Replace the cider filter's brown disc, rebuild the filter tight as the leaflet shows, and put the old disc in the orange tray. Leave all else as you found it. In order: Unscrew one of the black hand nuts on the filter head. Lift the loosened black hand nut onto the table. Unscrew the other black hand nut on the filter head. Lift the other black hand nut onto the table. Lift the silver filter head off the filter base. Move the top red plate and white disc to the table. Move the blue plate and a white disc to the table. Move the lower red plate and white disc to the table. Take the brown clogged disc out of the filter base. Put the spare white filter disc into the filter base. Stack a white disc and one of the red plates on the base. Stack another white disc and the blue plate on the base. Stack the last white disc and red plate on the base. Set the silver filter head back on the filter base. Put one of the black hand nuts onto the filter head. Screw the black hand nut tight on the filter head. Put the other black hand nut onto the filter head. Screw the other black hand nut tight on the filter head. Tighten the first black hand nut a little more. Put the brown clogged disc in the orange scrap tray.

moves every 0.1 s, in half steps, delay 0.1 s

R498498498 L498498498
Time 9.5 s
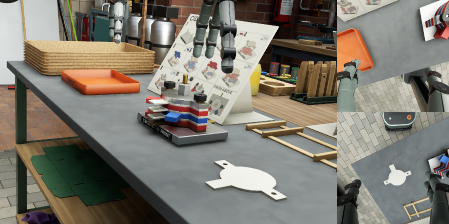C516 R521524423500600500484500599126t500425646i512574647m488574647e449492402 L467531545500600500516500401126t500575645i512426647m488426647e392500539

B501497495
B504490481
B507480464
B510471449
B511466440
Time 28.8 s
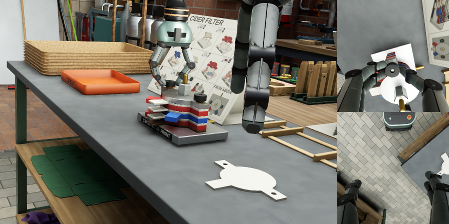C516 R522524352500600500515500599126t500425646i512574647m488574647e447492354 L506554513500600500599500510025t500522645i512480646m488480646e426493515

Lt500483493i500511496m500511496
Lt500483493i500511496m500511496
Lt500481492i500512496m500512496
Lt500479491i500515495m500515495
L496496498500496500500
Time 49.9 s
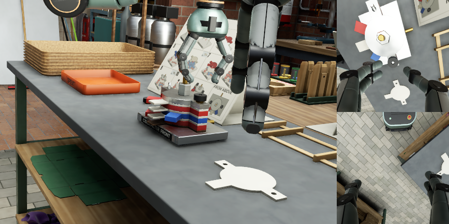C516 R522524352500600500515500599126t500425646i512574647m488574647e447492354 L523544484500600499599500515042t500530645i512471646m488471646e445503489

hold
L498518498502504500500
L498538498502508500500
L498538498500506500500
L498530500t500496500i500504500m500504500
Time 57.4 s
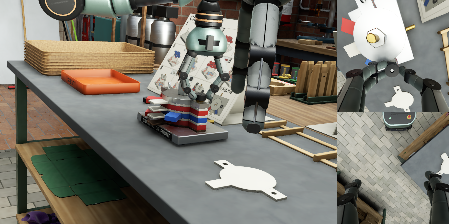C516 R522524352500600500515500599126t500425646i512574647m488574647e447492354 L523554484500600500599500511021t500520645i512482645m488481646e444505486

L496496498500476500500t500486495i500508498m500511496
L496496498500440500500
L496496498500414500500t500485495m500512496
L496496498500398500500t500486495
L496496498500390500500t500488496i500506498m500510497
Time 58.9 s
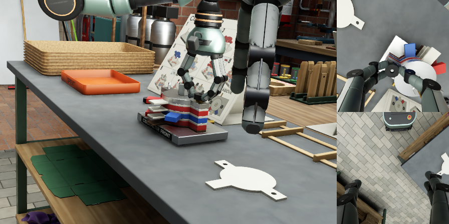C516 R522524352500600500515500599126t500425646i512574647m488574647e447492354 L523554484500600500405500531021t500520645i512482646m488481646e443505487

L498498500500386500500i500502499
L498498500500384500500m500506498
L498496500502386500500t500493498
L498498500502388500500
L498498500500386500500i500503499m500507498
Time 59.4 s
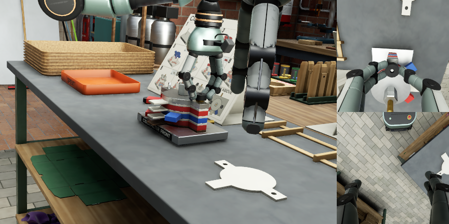C516 R522524352500600500515500599126t500425646i512574647m488574647e447492354 L523554484500600500428500431021t500520646i512482646m488481646e444505486

L496496500500386500500
L496496500500388500500
L496498500500388500500
L496498500500388500500
L496496500502388500500
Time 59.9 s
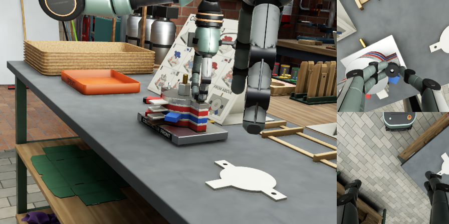C516 R522524352500600500515500599126t500425646i512574647m488574647e447492354 L523554484500600499526499403021t500520646i512482646m488481646e444505486

L496496500502388500500
L496498500500386500500
L496498500500400500500t500496499i500501500m500503499
L496498500500420500500t500499500i500501500m500501500
L496498498500458500500t500501500i500498500m500499500
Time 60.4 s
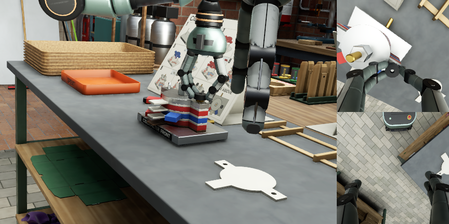C516 R522524352500600500515500599126t500425646i512574647m488574647e447492354 L523553484500600500593500464022t500521646i512482646m488481647e444505486

L496498498500508500500t500503500i500497500m500497500
L496498498500552500500t500504500i500495500m500496500
L496498498500588500500i500497500
L496496498500606500500
L496496498500614500500t500501499i500499500
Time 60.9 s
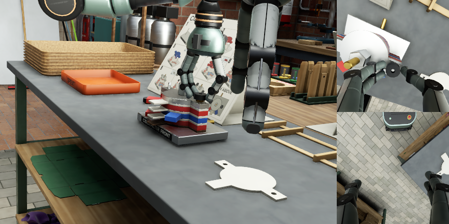C516 R522524352500600500515500599126t500425646i512574647m488574647e447492354 L523554484500600500563500422031t500525646i512478646m488477647e444505486

L498496498500614500500i500498501m500499500
L498496498500614500500
L496498498500612500500
L496498498500610498500i500499500
L496496500500612498500
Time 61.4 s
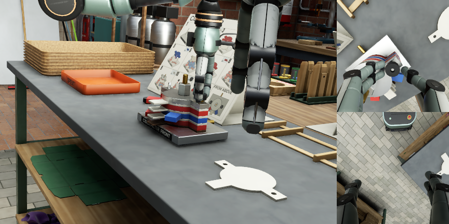C516 R522524352500600500515500599126t500425646i512574647m488574647e447492354 L523554484500600500462500407032t500526645i512476647m488476647e443505486

L496496500500614500500
L498498500500616500500
L498498500500612500500
L498498500500614500500
L498496500500610500500
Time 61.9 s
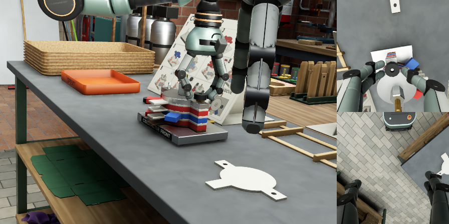C516 R522524352500600500515500599126t500425646i512574647m488574647e447492354 L523554484500600500401500489033t500526645i512476646m488476647e443505487

L498496500500614500500
L498496500500612500500
L498498498500612500500
L498498498500612500500
L498498498500614500500
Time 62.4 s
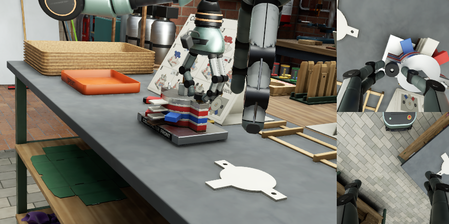C516 R522524352500600500515500599126t500425646i512574647m488574647e447492354 L523554484499600500442500581033t500526645i512476646m488476647e444505487

L498496500500614498500
L498496500500612498500
L498498498500612500500
L498498498500612500500
L498496498500614500500
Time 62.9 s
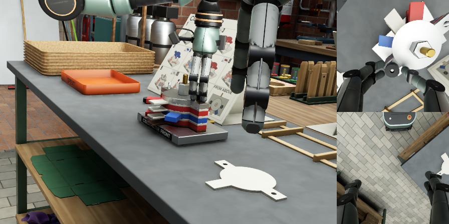C516 R522524352500600500515500599126t500425646i512574647m488574647e447492354 L523554484500600500543500590033t500526645i512476646m488476647e444505487

L498496498500614500500
L498498498500608500500t500496500i500505500m500505500
L498498498500600498500
L498498498500582498500t500496500m500505500
L498496498500544500500t500499500i500501500m500502500
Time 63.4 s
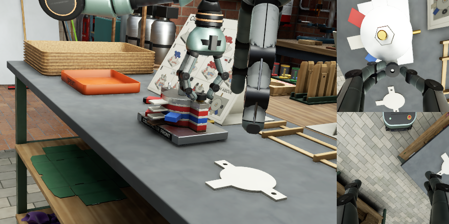C516 R522524352500600500515500599126t500425646i512574647m488574647e447492354 L523554484500600500599500517025t500522645i512480646m488480647e444505487

Lt500491497i500506498m500507498
Lt500484494i500511496m500512496
Lt500486495m500510496
L496496498502488498500t500486495i500511496m500510496
L496496500502456500500t500487496i500510497
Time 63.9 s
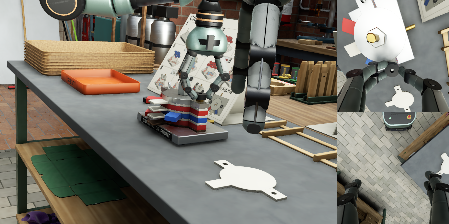C516 R522524352500600500515500599126t500425646i512574647m488574647e447492354 L523554484500600500599500514020t500520645i512482646m488483646e444505486

L496496500500422500500t500488496m500509497
L496496500500402500500
L496496500500392500500i500509498
L496496500500386500500t500489496i500508498m500508498
L496496500500386500500t500488496i500509497m500509497
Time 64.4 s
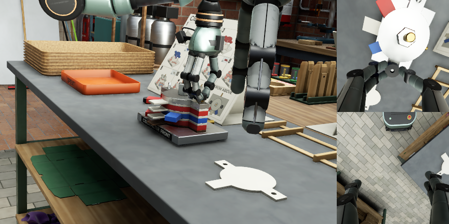C516 R522524352500600500515500599126t500425646i512574647m488574647e447492354 L523553484500600500549500587020t500520645i512482646m488483646e444505487

L496496500500388500500t500489496m500508497
L496498498500386500500t500491497i500508498m500507498
L496498498502388500500i500507498
L496496498502388500500t500492497m500506498
L496496498500388500500i500506498
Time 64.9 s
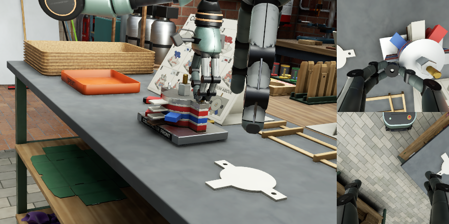C516 R522524352500600500515500599126t500425646i512574647m488574647e447492354 L523553484499600500449500586021t500520645i512482646m488482646e444505486

L496498500500386498500t500493498
L496498500500386500500
L496496498500386500500
L498498498500388500500
L498498498500388500500
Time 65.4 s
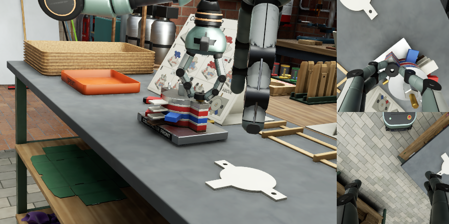C516 R522524352500600500515500599126t500425646i512574647m488574647e447492354 L523553484500600500400500497021t500520645i512482646m488482646e443505487

L496496498500386500500
L496498500500386500500
L498498500500386500500
L498496500502388500500
L498496498502386500500
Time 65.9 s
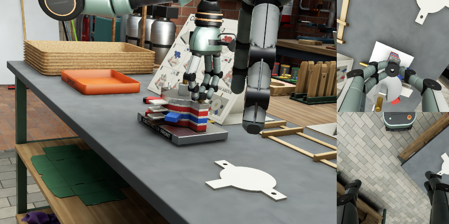C516 R522524352500600500515500599126t500425646i512574647m488574647e447492354 L523553484500600500455500411021t500520645i512482646m488483646e444505486

L498498498500386500500m500505498
L498498500500386500500
L496496500500388500500m500505499
L496498500500388500500
L498498500500386500500t500492497
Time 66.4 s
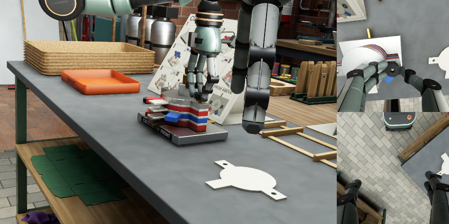C516 R522524352500600500515500599126t500425646i512574647m488574647e447492354 L523553484500600500556500417021t500520645i512482646m488483646e444505486

L498496500502392500500t500494498i500504499m500504499
L496498500502412500500t500498500i500501500m500501500
L496498500500442500500t500501500i500499500m500499500
L498498500500488500500t500502500i500498500m500498500
L498498498500536500500t500503500i500496500m500496500
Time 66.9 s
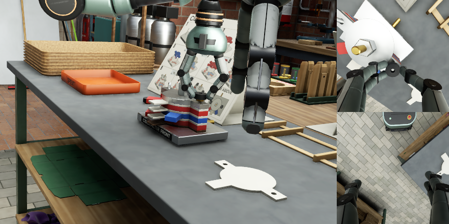C516 R522524352500600500515500599126t500425646i512574647m488574647e447492354 L523553484500600500594500467024t500522646i512481646m488482647e444505486

L498498498500576498500t500503500i500496500m500496500
L496496498500600498500m500496500
L496496498500610500500i500498500m500497500
L496496498500612500500
L498498498500614500500i500499500
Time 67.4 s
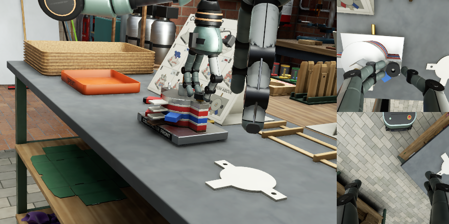C516 R522524352500600500515500599126t500425646i512574647m488574647e447492354 L523553484500600500533500405032t500525646i512477646m488477647e444505487

L498498498500612500500i500499500m500499500
L496498498500614500500
L496496498500614500500
L496496500500614500500
L496496500500614500500
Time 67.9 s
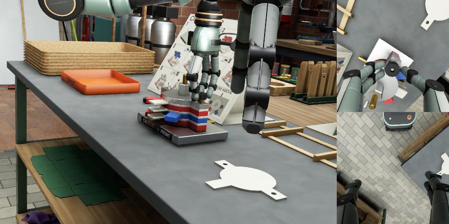C516 R522524352500600500515500599126t500425646i512574647m488574647e447492354 L523553484500600500433500426032t500525646i512476646m488476647e444505487

L496498500500612500500
L498498500500614500500
L498498500500612500500
L498496500500614500500
L498496500500614500500
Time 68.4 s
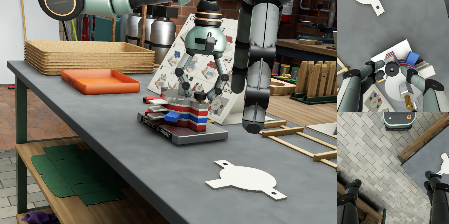C516 R522524352500600500515500599126t500425646i512574647m488574647e447492354 L523553484500600500403500523033t500525646i512476646m488476647e444505487

L498498500500612500500
L498498498500612500500
L498496498500612500500
L498496498500614500500
L498498500500614500500
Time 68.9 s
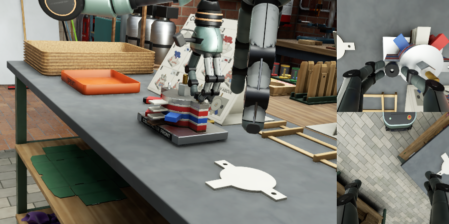C516 R522524352500600500515500599126t500425646i512574647m488574647e447492354 L523553484500600500473500596033t500525646i512476646m488476647e444505487

L498498498500612500500
L500496498500614500500
L498496498500612500500
L498498498500612500500
L498498498500612500500t500497500i500502500m500503500
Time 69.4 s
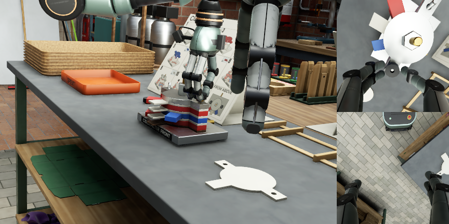C516 R522524352500600500515500599126t500425646i512574647m488574647e447492354 L523553484500600500571500571033t500525646i512476646m488476647e444505486

L498496498500604500500t500494500i500505500m500505500
L498496498500594500500m500505500
L498498498500562498500t500498500i500501500m500502500
Lt500491497i500506498m500507498
L496498498500504500500t500488495i500507497m500508497
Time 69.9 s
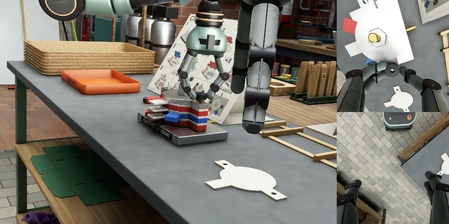C516 R522524352500600500515500599126t500425646i512574647m488574647e447492354 L523553484500600500599500511023t500520646i512480646m488480647e444505486

Lt500493497i500503499m500505498
L496496498500498500500t500491497i500504499m500507498
L496496498500470500500t500490497i500505499m500508498
L496496500500434500500t500488496i500507498m500510497
L496496500500408500500t500490497i500505499m500508498
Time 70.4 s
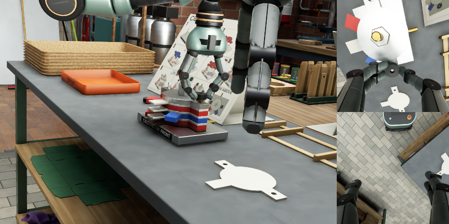C516 R522524352500600500515500599126t500425646i512574647m488574647e447492354 L523553484500600500594500534020t500519645i512483645m488481646e444505486

L496496500500392500500t500491497i500503499m500507498
L496496500500388500500
L496496498500386500500
L496496498500388500500i500504499m500508498
L496496498500388500500
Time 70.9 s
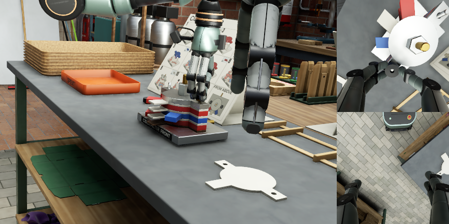C516 R522524352500600500515500599126t500425646i512574647m488574647e447492354 L523553484500600500518500598020t500519645i512482646m488481646e444505487

L496496498500386500500
L496496498502386500500
L496496498502390500500t500492497i500503499m500507498
L496496498500386500500t500493498
L498496498500388500500m500506498
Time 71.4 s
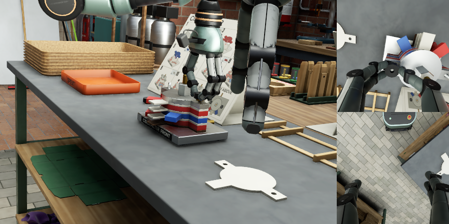C516 R522524352500600500515500599126t500425646i512574647m488574647e447492354 L523553484500600500423500564021t500519645i512482646m488481647e444505487

L498496498500386500500t500494498i500502499
L496496498500388498500
L498496498500386500500t500495499i500501500m500505499
L498496500500386500500t500494498i500502500
L498496500502386500500i500503500m500506498
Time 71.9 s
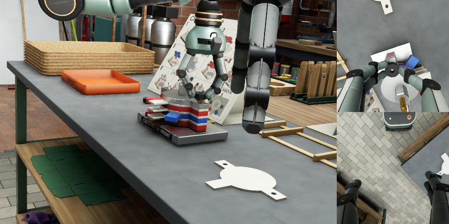C516 R522524352500600500515500599126t500425646i512574647m488574647e447492354 L523553484500600499407500463021t500520646i512482646m488481647e444505487

L498498500502388500500t500494498i500502499m500505498
L498498498500388500500t500495499i500501500m500503499
L498496498500386500500t500497499m500502499
L498496500500386500500
L498498500500386500500i500500499
